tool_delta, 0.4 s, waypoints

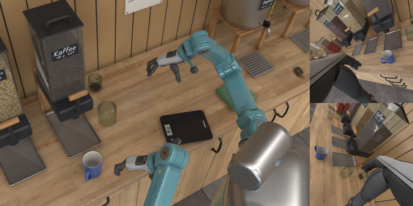R 138 1148 1014, 0 100 0, -98 0 22, 96, tips 15 -12 123, 21 106 124, 4 106 125. L 45 1198 617, 0 100 0, 98 0 -22, 96, tips 15 12 123, 21 -106 124, 4 -106 125. Camera 1541, 7 79 61, 100 -9 0

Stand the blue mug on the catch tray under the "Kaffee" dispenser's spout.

R500499506500500500500 L500501505500500500500
